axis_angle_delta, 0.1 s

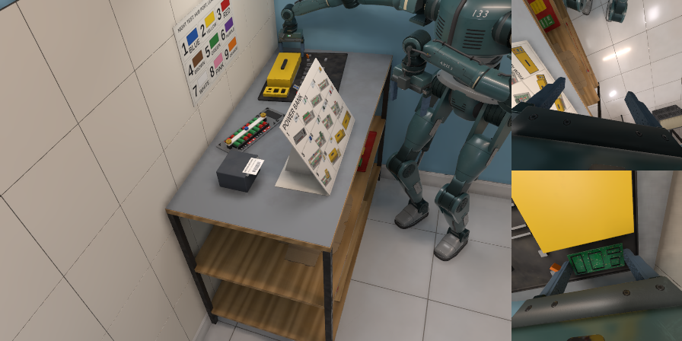R 256 -776 22, 0 0 -100, 65 -76 0, 93. L 411 67 223, 0 0 -100, 0 100 0, 110. Base. Camera 1351 800 1044, -33 -66 -68, -83 54 -13

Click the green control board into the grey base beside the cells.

right position: 0.1 0.1 2.5; gripper: 8.7
